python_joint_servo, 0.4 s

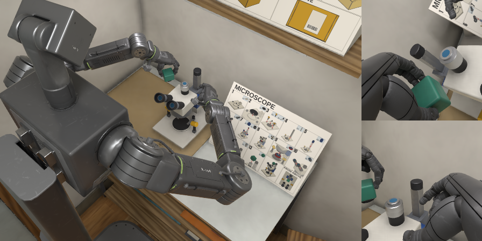R joints 41 32 -64 86 67 -15 31, 566 3 277, 2 76 -66, 94 21 27, 29, tips 13 11 104, 13 69 105, 5 36 62, -9 34 55, -18 33 50. L joints 38 37 -43 97 42 -62 6, 578 158 284, 9 4 -99, -84 54 -6, 37, tips 12 -14 104, 20 -64 105, 5 -64 105, -9 -35 47, -18 -35 43. Torso joints 928. Base. Camera -182 -554 1278, 47 40 -78, 64 -76 0
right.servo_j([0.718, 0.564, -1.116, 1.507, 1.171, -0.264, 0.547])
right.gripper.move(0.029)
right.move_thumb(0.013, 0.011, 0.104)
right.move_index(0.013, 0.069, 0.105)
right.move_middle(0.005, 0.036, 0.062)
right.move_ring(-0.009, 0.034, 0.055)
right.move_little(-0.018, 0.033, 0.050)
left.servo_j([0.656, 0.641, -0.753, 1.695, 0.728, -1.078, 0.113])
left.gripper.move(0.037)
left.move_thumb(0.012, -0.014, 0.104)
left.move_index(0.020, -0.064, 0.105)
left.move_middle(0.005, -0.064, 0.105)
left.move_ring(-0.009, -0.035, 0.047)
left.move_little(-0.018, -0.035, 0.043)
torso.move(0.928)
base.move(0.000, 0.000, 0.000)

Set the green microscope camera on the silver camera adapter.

right.servo_j([0.586, 0.373, -0.955, 1.352, 1.079, -0.201, 0.764])
right.gripper.move(0.030)
right.move_thumb(0.013, 0.010, 0.104)
left.servo_j([0.820, 0.472, -0.821, 1.551, 0.879, -1.170, -0.050])
left.gripper.move(0.022)
left.move_thumb(0.014, -0.033, 0.100)
left.move_index(0.019, -0.054, 0.104)
left.move_middle(0.005, -0.054, 0.103)
left.move_little(-0.018, -0.035, 0.042)
